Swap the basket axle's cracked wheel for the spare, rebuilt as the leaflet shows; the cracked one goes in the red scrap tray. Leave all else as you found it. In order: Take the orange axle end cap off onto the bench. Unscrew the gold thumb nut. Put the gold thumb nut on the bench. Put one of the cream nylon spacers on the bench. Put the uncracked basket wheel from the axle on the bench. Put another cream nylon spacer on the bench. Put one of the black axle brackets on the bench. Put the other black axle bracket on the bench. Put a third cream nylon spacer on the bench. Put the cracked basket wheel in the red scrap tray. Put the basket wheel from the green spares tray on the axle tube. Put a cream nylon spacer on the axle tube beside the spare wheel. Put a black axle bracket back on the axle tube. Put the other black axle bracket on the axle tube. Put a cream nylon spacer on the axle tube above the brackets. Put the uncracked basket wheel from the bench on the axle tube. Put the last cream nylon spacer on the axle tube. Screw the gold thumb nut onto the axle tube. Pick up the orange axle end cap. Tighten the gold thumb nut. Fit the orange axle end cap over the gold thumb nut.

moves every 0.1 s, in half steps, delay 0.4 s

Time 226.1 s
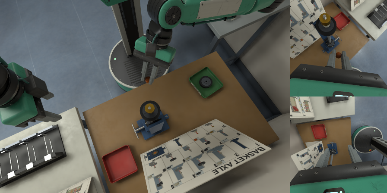C572 R434596279501600500471500596055e359543335 L492630306475584452411500546017e589602369

R599506504 L504608501500502500500e500558519
R606506506 L501606503e496554518
R608508507 L499604502498502499500e494552517
R606508506 L499606504e491554518
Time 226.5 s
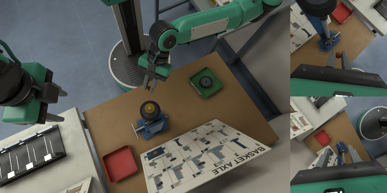C572 R444597279500600500498500600055e367540332 L492654306475584452412500547017e589615372

R607508504 L501606503499502502500e489554519
R607508504 L502606501499502502500e487552519
R604510506 L500604500
R592522505 L499588502
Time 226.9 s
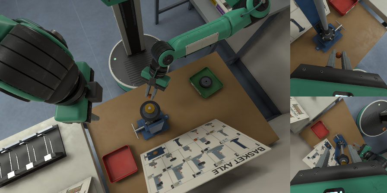C572 R466599280499600500498500600055e385537326 L492677306474584453413501549017e587627376

R575536506 L499566502
R547550504 L499542502
R524556504 L499524504
R508554503 L499508502
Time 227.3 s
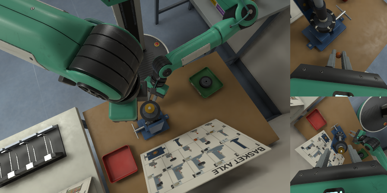C572 R488603280499600500498500600055e405538322 L492699306473584453413500550017e584638380

R499548502
R497528501 L499502502
hold
hold
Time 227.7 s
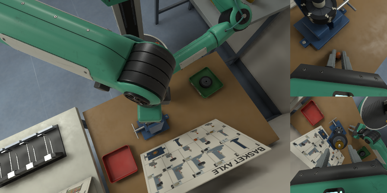C572 R495614281499600500498500600055e411542319 L493705306473584452413500550017e583641381

hold
hold
hold
R498498499
hold
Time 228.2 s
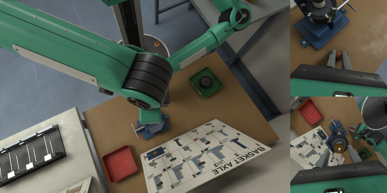C572 R495618281500600500498500600055e411544318 L493705306473584452413500550017e583641381

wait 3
Re491534484
Re482560472
Re483570471
R497500501e488568474
